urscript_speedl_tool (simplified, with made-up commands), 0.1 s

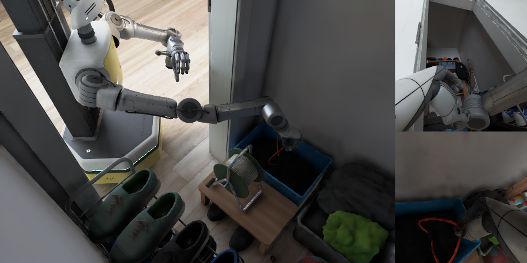R 368 1130 804, -8 100 -2, 99 8 -6, 0, tips 18 46 135, 26 52 135, 5 55 136, -11 51 132. L -110 858 985, 4 36 -93, -32 89 33, 53, tips 13 -16 134, 25 -85 136, 6 -86 135, -11 -87 131. Camera 1541, -3 79 62, 100 3 0

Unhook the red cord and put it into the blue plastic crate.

right: speedl(in_tool([-0.002, 0.004, 0.112, 0.00, 0.00, 0.00]), a=5)
right: rq_move(255)
right: set_thumb([0.000, 0.000, 0.000])
right: set_index([0.000, 0.000, 0.000])
right: set_middle([0.000, 0.000, 0.000])
right: set_ring([0.000, 0.000, 0.000])
left: speedl(in_tool([-0.029, 0.095, 0.048, 0.00, 0.00, 0.00]), a=5)
left: rq_move(124)
left: set_thumb([0.000, 0.000, 0.000])
left: set_index([0.000, 0.000, 0.000])
left: set_middle([0.000, 0.000, 0.000])
left: set_ring([0.000, 0.000, 0.000])
